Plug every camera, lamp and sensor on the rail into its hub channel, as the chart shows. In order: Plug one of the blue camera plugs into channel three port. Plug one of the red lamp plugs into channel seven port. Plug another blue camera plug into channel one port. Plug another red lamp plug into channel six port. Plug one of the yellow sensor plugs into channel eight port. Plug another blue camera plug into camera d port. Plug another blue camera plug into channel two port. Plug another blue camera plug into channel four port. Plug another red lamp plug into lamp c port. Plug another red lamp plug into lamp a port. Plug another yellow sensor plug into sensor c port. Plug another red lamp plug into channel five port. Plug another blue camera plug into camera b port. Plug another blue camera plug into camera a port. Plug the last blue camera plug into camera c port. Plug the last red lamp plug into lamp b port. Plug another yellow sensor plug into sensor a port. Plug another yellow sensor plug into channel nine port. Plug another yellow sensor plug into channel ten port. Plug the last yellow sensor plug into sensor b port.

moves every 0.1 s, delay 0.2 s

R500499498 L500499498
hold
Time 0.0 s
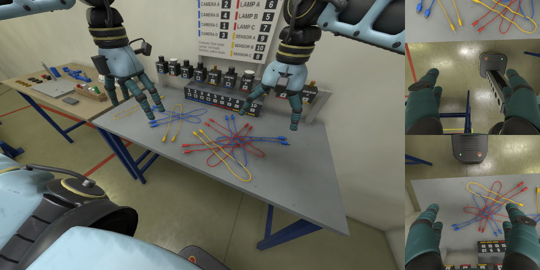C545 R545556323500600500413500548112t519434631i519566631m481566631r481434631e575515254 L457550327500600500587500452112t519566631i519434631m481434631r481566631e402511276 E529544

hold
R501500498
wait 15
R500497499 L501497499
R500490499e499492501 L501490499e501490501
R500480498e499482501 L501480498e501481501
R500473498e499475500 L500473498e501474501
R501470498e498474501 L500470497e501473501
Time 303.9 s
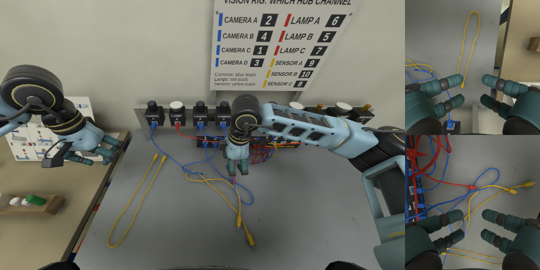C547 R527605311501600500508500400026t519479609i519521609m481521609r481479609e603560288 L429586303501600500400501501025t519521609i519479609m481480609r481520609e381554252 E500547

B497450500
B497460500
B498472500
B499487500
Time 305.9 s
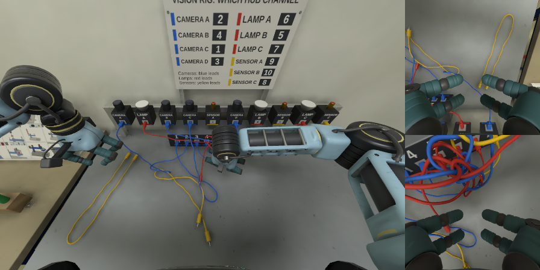C547 R521622319511594533595499470026t519479609i519521609m481521609r481479609e590563293 L428586303500600500400500501025t519521609i519479609m481480609r481520609e375554252 E500547

R463517501501494501500
R473508499
R485503499
R494501499
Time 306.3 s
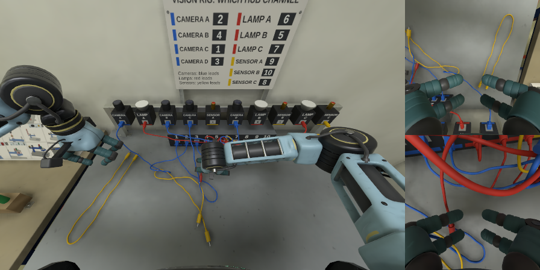C547 R509633321506594535599499487026t519479609i519521609m481521609r481479609e580568296 L428586303500600500400500501025t519521609i519479609m481480609r481520609e376554252 E500547

hold
R500499499500500501500
hold
hold
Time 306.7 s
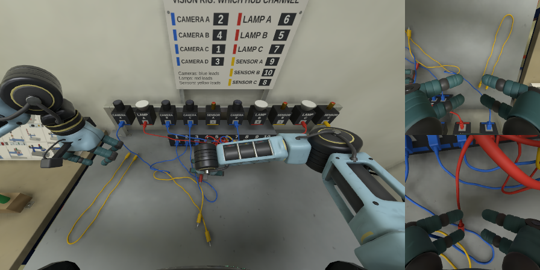C547 R506633321505593535599499487026t519479609i519521609m481521609r481479609e578568297 L428586303500600500400500501025t519521609i519479609m481480609r481520609e376554252 E500547

hold
hold
hold
R501500499
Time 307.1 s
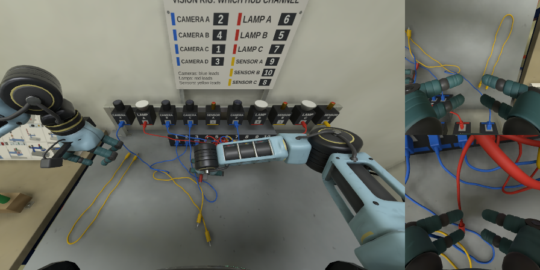C547 R506633321505594535599500487026t519479609i519521609m481521609r481479609e578568297 L428586303501600500400501501025t519521609i519479609m481480609r481520609e376554252 E500547

hold
R496500500500499500500
R490501501
R486506501500499500500
R485512501500499500500
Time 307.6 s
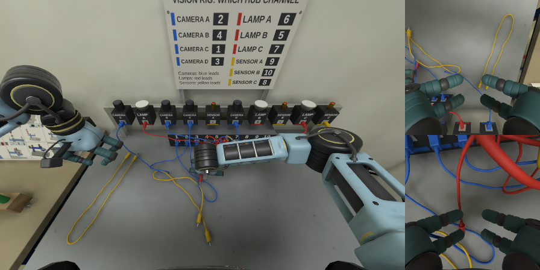C547 R505633321505594535599500488026t519479609i519521609m481521609r481479609e577568297 L428586303500600500400500501025t519521609i519479609m481480609r481520609e375554252 E500547

R490513501
R495511500
R499507499501499501500
R501504499
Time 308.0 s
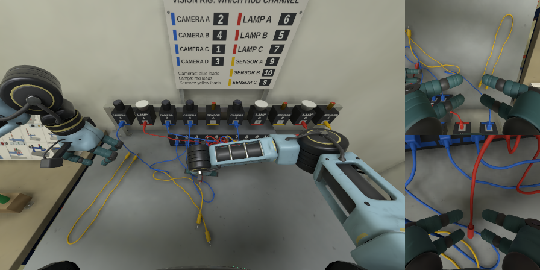C547 R500637322505594535599499489026t519479609i519521609m481521609r481479609e572571297 L428586303500600500400500501025t519521609i519479609m481480609r481520609e376554252 E500547

hold
R501500499500500500500
hold
hold
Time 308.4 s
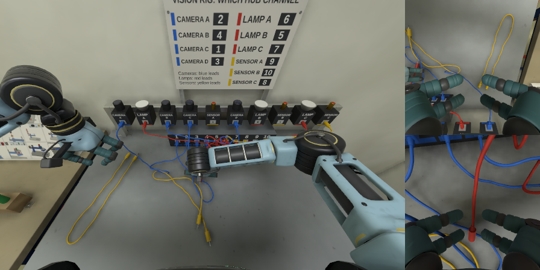C547 R500639322504593536599500489026t519479609i519521609m481521609r481479609e572571297 L428586303500600500400500501025t519521609i519479609m481480609r481520609e376554252 E500547

R501502499502501500500
R501504499504502500500
R501507498505503499500
R501508498506504499500
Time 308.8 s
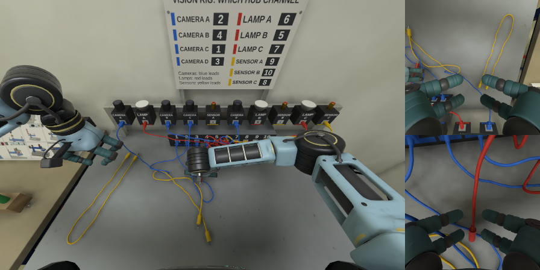C547 R500639322504593536599500489026t519479609i519521609m481521609r481479609e572572297 L428586303501600500400501501025t519521609i519479609m481480609r481520609e376554252 E500547

R501507498506503499500
R501505498505502499500t500500501
hold
hold
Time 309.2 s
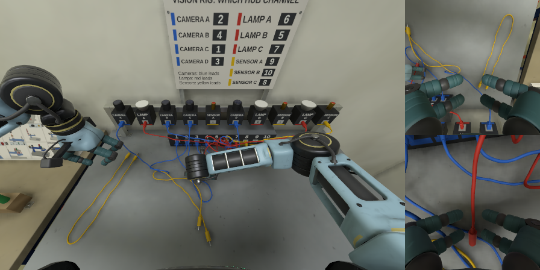C547 R500642322507590542599500485026t519479609i519521609m481521609r481479609e570573297 L428586303500600500400500501025t519521609i519479609m481480609r481520609e376554252 E500547

hold
R501501498t500506499i500495500m500495500r500505500
hold
R501501498i500495500m500495500r500505500
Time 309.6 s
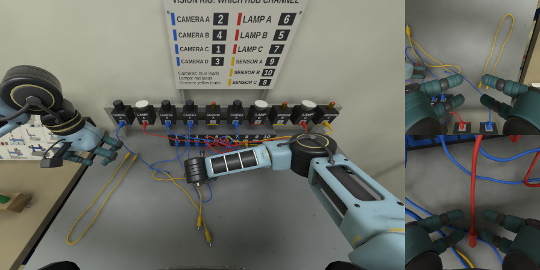C547 R500642322507590544599500484024t519480610i519520609m481520609r481480609e570573297 L428586303500600500400500501025t519521609i519479609m481480609r481520609e376554252 E500547

Rt500505500i500495500m500495500r500505500
Rt500505500i500495500m500495500r500505500
Rt500505500i500495500m500495500r500505500
Rt500505500i500495500m500501500r500499500
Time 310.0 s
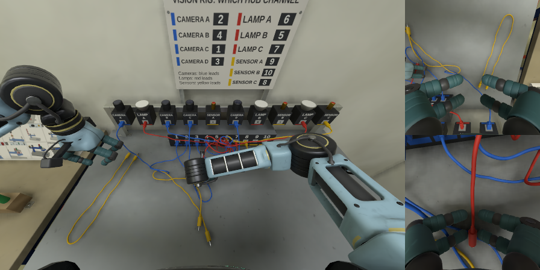C547 R500643321507590544599500484010t519488609i519514609m481514609r481486609e570574297 L428586303501600500400501501025t519521609i519479609m481480609r481520609e376554252 E500547

Rt500505500i500495500m500501499r500499499
Rt500505500i500495500r500499499
Rt500505500i500495500
Rt500503498i500496497m500496498r500504498
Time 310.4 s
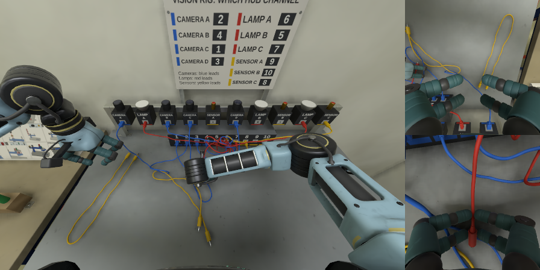C547 R500643321507590544599500484001t519492610i519510610m481515609r481485609e570574297 L428586303500600500400500501025t519521609i519479609m481480609r481520609e376554252 E500547

Rt500508493i500488491m500488493r500512493
Rt500512488i500482483m500482486r500518486
R501499499t500513487i500480481m500481484r500518484
R502496499t500513488i500481482r500517485
